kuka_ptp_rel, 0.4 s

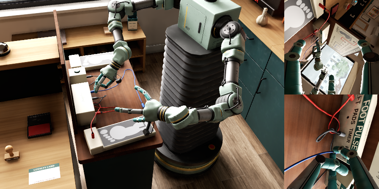R joints 84 23 -113 97 47 -67 147, 639 -67 42, 70 12 -70, 66 -46 59, 20, tips 0 29 102, 11 7 148, -8 8 148. L joints 49 47 -26 72 -87 81 -20, 629 285 231, 44 -85 -28, 86 30 42, 142, tips 0 82 147, 71 -41 147, -71 -41 147. Torso joints 410. Base. Camera 1048 1058 1122, -38 -62 -68, -87 50 3

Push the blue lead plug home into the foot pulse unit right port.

R: PTP_REL {A1 -0.01, A2 0.17, A3 0.02, A4 0.15, A5 -0.06, A6 0.00, A7 -0.02}
R: GRIP(15.0)
R: SET_thumb({thumb_x 0.0, thumb_y -1.1, thumb_z -2.4})
R: SET_index({index_x -4.2, index_y -13.6, index_z -4.5})
R: SET_middle({middle_x -5.9, middle_y -12.8, middle_z -1.6})
L: PTP_REL {A1 -0.01, A2 0.00, A3 0.00, A4 0.09, A5 -0.02, A6 -0.05, A7 0.08}
